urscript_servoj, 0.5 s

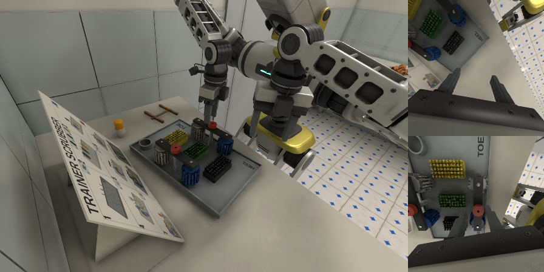R joints 138 24 -121 132 -58 59 151, 273 -77 143, 0 -1 -100, -90 -44 0, 41. L joints 106 47 -73 131 -63 103 -48, 280 150 222, 0 0 -100, -68 73 0, 68. Torso joints 356. Base. Camera 664 355 511, -51 -60 -61, -79 61 7
servoj([2.4170, 0.4122, -2.1040, 2.3086, -1.0140, 1.0343, 2.6363]) # right
rq_move(160) # right
servoj([1.8437, 0.8249, -1.2718, 2.2855, -1.0909, 1.8062, -0.8440]) # left
rq_move(97) # left
set_torso([0.356])
set_base([0.000, 0.000, 0.0000])

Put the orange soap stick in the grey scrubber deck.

servoj([2.3461, 0.6408, -2.2416, 2.1553, -1.1938, 1.2129, 2.3390]) # right
rq_move(139) # right
servoj([1.8419, 0.8239, -1.2734, 2.2869, -1.0937, 1.8047, -0.8428]) # left
set_torso([0.357])
